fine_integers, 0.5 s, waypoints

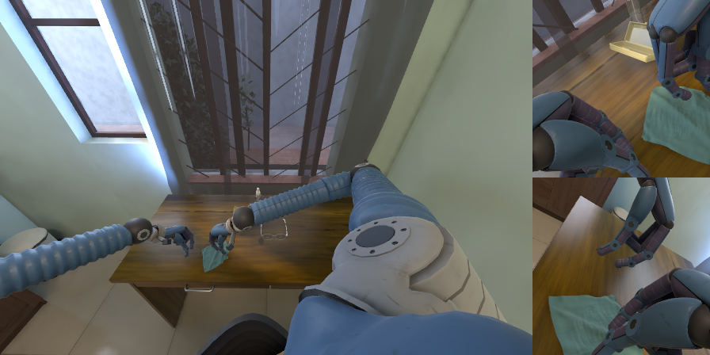R 518 -233 52, -2 16 -99, 92 40 5, 8, tips 16 24 144, 15 60 142, 6 33 81, -9 32 70. L 605 -129 64, -32 -8 -94, -51 86 10, 7, tips 16 -26 144, 15 -61 143, 6 -34 81, -9 -32 70. Camera 60 -65 767, 58 -57 -59, -70 -72 0
51771,-23310,5235,-16576,-25424,-1885,776,1593,2385,14442,1500,5989,14237,647,3333,8113,-870,3169,7010,60473,-12892,6353,7614,-27028,-163,690,1641,-2596,14434,1499,-6144,14259,562,-3429,8128,-865,-3152,7028

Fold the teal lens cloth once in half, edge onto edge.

51339,-23895,5864,-16318,-25022,-676,596,1515,2285,14436,1436,5987,14234,664,3421,8041,-873,3231,6932,56085,-10783,7823,7134,-26232,787,657,1490,-2284,14373,1472,-6049,14233,556,-3478,8200,-867,-3211,6948
